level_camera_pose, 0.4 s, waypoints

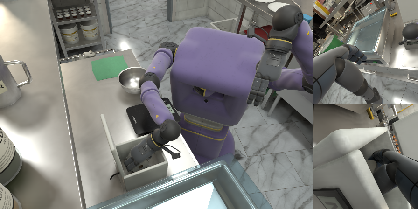R -68 760 434, -23 94 25, -83 -6 -55, 61, tips 17 2 106, 26 79 107, 7 79 107. L 294 446 494, 0 100 0, 39 0 92, 83, tips 17 11 104, 26 -92 107, 7 -92 107. Camera 798, 0 72 70, 100 0 0
R483690359477594525417494445061t500500500i500500500m500500500 L573611374500600500539500592083t500500500i500500500m500500500

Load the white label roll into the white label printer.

R483690358476594525417494445063t500498500i500502500m500502500 L573612373500600500539500592083
